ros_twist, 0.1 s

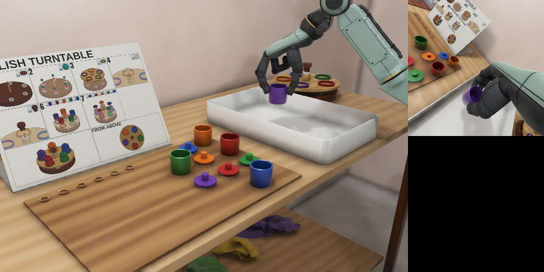R 494 167 952, 0 1 -100, 93 36 0, 43, tips 19 25 148, 31 87 150, 8 88 150, -14 52 67. Base. Camera -123 1044 1245, 67 -64 -38, -69 -72 -1

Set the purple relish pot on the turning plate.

twist: {linear: {x: 0.093, y: -0.215, z: -0.007}, angular: {x: 0.03, y: -0.03, z: -0.45}}
gripper: {position: 0.028}
thumb: {thumb_x: 0.000, thumb_y: 0.000, thumb_z: 0.000}
index: {index_x: 0.000, index_y: 0.000, index_z: 0.000}
middle: {middle_x: 0.000, middle_y: 0.000, middle_z: 0.000}
ring: {ring_x: 0.000, ring_y: 0.000, ring_z: 0.000}
cmd_vel: {linear: {x: 0.000, y: 0.000}, angular: {z: 0.00}}
